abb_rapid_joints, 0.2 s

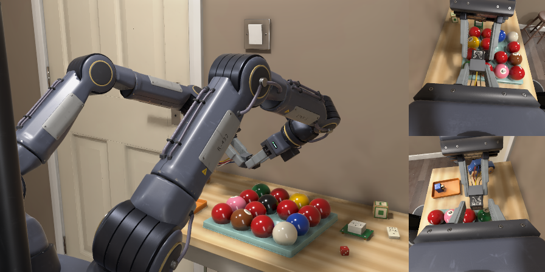R joints -11 48 -29 63 51 82 70, 604 -112 129, 3 77 -64, 100 -4 0, 50. L joints -19 55 -12 58 44 68 84, 605 -71 125, -3 -78 -63, -100 4 0, 31. Torso joints 402. Base. Camera -406 -664 492, 79 56 -25, 58 -82 -1
T_ROB_R: MoveAbsJ [-10.9,47.7,-28.9,63.1,51.4,82.2,69.6], vmax, fine, tool0;
T_ROB_R: g_MoveTo 50.4;
T_ROB_L: MoveAbsJ [-19.2,55.3,-12.1,57.8,44.1,68.5,83.6], vmax, fine, tool0;
T_ROB_L: g_MoveTo 31.2;
Set_torso [401.7];
Set_base [0.0,0.0,0.0];

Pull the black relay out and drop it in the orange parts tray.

T_ROB_R: MoveAbsJ [-11.8,48.1,-30.5,63.5,52.5,82.5,69.1], vmax, fine, tool0;
T_ROB_L: MoveAbsJ [-19.2,55.3,-12.1,57.9,44.2,68.4,83.5], vmax, fine, tool0;
T_ROB_L: g_MoveTo 0.0;
Set_base [0.0,-0.1,0.0];
